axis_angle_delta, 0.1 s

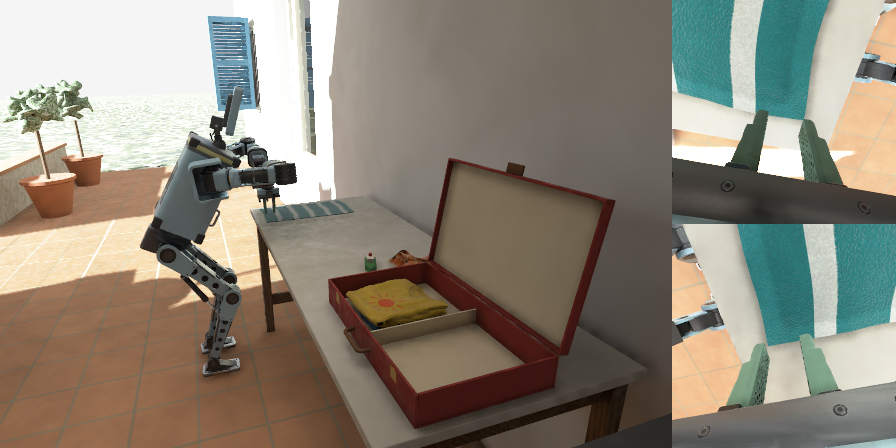R 346 -84 861, 1 0 -100, 100 -2 1, 32. L 353 154 862, 1 -1 -100, -100 4 -1, 32. Base. Camera -10 -2229 1480, 30 90 -31, 94 -33 -3

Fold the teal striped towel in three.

right position: -0.1 0.0 -0.5; rotation: 0.68 -0.53 0.50 0.1
left position: -0.1 0.0 -0.5; rotation: -0.29 -0.93 0.21 0.1
base: 0.0 0.0 0.0
